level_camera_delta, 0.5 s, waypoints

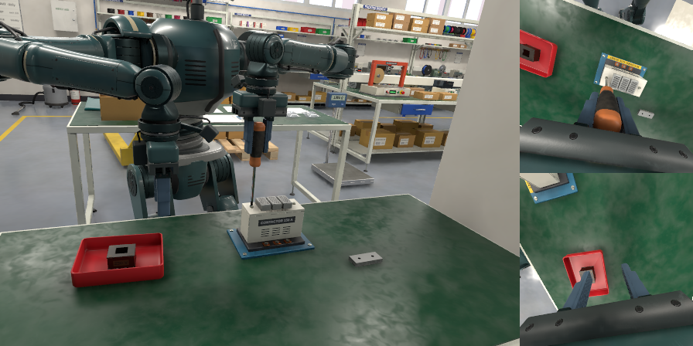R -157 287 581, 1 100 0, 35 0 -94, 52. L 10 221 754, 0 100 0, 90 1 43, 29. Base. Camera 470, 3 35 94, 100 -8 0

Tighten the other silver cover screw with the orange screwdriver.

R500501500500500500499 L500499500500608500472
